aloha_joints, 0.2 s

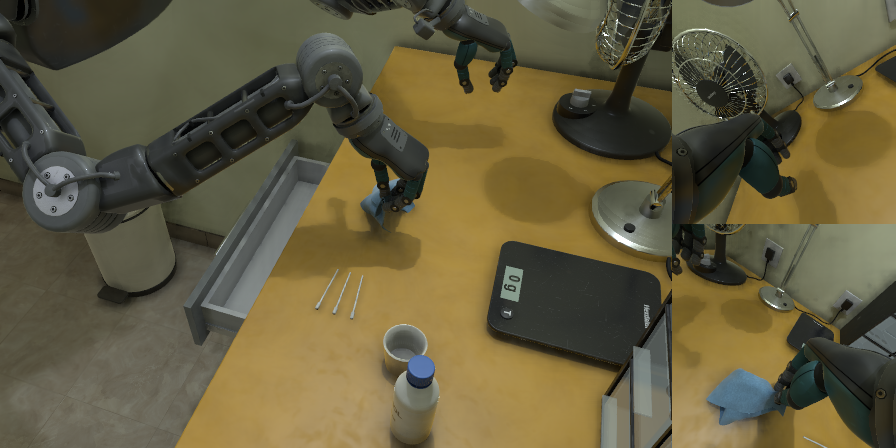R joints 57 21 -44 87 41 -87 32, 633 -85 988, -12 6 -99, 97 21 -11, 0, tips 15 39 125, 21 52 126, 4 52 126, -12 47 122. L joints 58 20 -44 88 9 -103 58, 670 190 1026, 8 13 -99, -86 -49 -14, 29, tips 15 -25 125, 21 -68 126, 4 -68 125, -12 -69 122. Torso joints 332. Base. Camera 865 -679 1561, -34 62 -71, 88 48 0
[1.017, 0.351, -0.774, 1.529, 0.153, -1.796, 1.016, 0.30, 0.015, -0.025, 0.125, 0.021, -0.068, 0.126, 0.004, -0.068, 0.125, -0.012, -0.069, 0.122, 0.993, 0.371, -0.775, 1.527, 0.723, -1.521, 0.559, 0.00, 0.015, 0.039, 0.125, 0.021, 0.052, 0.126, 0.004, 0.052, 0.126, -0.012, 0.047, 0.122, 0.332, 0.000, 0.000, 0.000]

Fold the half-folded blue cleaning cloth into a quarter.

[1.005, 0.351, -0.773, 1.554, 0.173, -1.782, 0.992, 0.19, 0.016, -0.035, 0.123, 0.021, -0.064, 0.125, 0.004, -0.066, 0.124, -0.012, -0.066, 0.122, 0.985, 0.379, -0.774, 1.529, 0.724, -1.513, 0.553, 0.00, 0.016, 0.054, 0.120, 0.020, 0.043, 0.122, 0.005, 0.047, 0.124, -0.012, 0.048, 0.122, 0.332, 0.000, 0.000, 0.000]
